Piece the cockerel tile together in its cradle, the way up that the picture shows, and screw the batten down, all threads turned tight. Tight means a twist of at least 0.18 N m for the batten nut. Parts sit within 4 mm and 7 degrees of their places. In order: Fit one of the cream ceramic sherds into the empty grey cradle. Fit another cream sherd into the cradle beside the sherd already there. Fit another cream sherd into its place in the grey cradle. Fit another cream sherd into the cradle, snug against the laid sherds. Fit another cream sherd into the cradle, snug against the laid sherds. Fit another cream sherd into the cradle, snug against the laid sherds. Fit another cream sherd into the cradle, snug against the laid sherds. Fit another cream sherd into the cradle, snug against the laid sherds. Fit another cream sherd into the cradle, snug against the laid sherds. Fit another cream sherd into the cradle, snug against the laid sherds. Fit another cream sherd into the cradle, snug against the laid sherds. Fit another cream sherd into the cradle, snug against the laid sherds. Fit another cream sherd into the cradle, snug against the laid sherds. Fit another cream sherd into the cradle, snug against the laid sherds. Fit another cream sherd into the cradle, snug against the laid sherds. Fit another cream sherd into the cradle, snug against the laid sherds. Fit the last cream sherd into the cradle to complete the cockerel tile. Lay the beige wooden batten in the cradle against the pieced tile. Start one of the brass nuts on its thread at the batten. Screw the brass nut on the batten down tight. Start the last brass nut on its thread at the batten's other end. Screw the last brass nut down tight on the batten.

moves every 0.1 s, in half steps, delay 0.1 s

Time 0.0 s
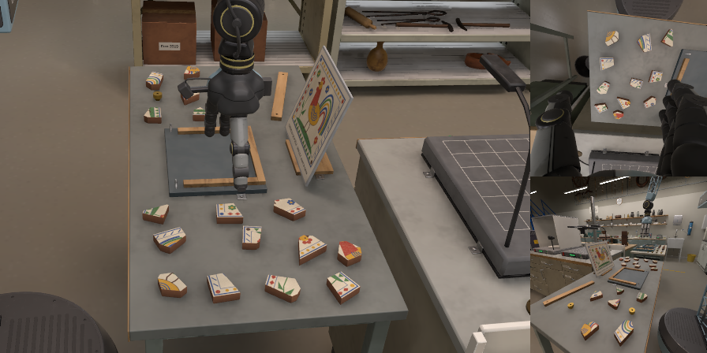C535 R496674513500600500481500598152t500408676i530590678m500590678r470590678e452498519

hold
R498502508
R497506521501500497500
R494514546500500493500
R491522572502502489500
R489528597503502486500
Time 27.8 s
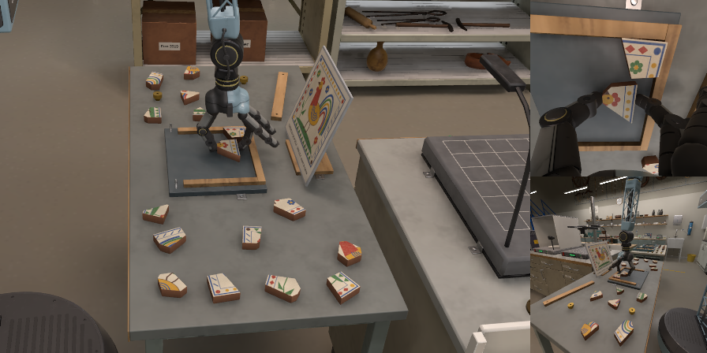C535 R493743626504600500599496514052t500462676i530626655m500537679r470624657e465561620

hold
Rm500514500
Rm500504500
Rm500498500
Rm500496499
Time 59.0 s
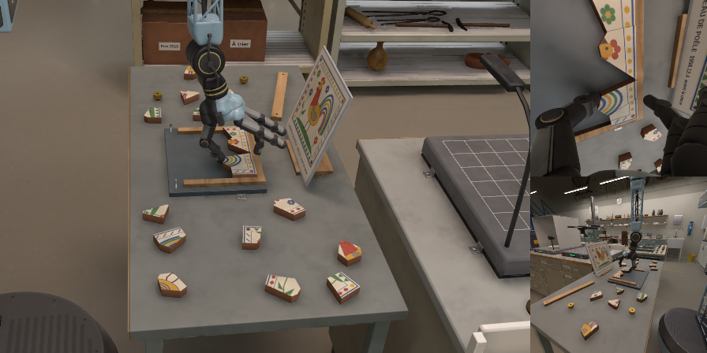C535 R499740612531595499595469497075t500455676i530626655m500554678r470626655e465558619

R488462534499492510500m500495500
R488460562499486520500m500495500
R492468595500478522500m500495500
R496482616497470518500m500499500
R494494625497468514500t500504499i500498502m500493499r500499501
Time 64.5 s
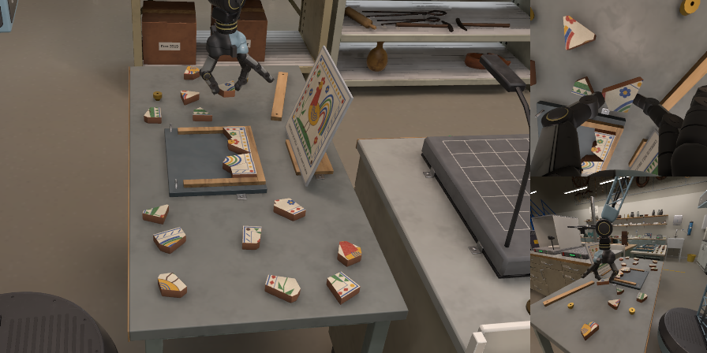C535 R490730679504600501597496525045t500465675i530625657m500534679r470626655e444558643

R487500383498570501500
R484500382499570503500
R485498384499570503500
R485500381498570501500
R484502387498570501500
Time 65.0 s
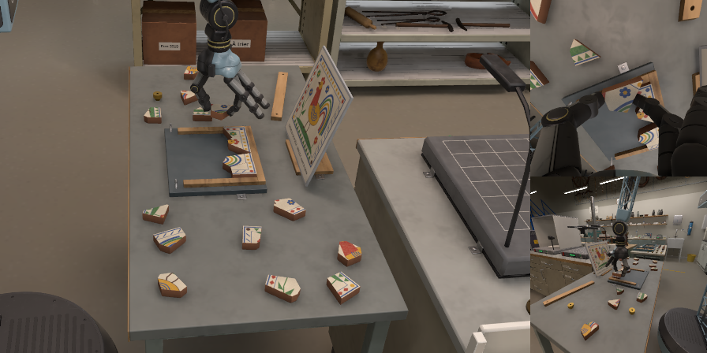C535 R485730647503600499591497459045t500465675i530625657m500534679r470626655e451550634

R485512403500560500500
R490522421500546500500
R494524447498532501500
R496518472498518501500
R498508489
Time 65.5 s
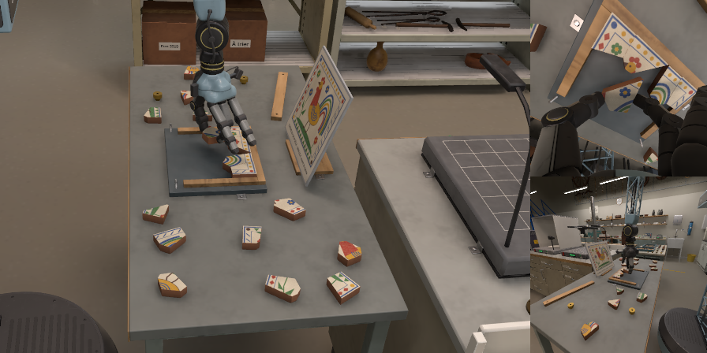C535 R483735626502600498563497422045t500465675i530625657m500534679r470626655e460552624

hold
hold
R500498500500500500500
hold
hold
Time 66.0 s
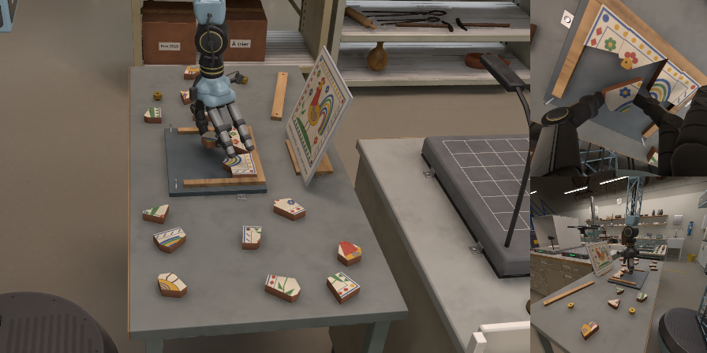C535 R482735625502600497562497422045t500465675i530625657m500534679r470626655e460552624

hold
R498508501
R497518502500502500500
R498528501
R500532500
R499526498
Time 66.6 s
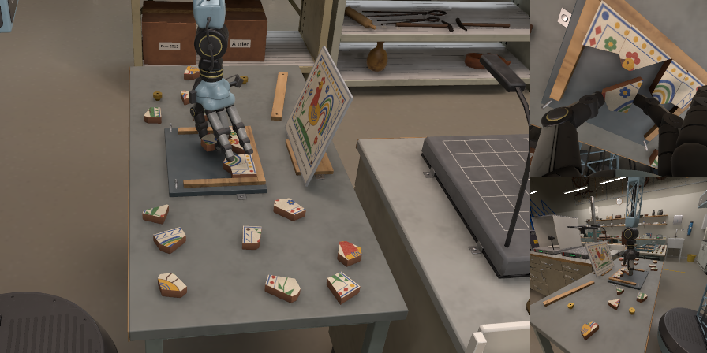C535 R482740625502600497561497421045t500465675i530625657m500534679r470626655e461558624

R499518498
hold
R500502500
hold
hold
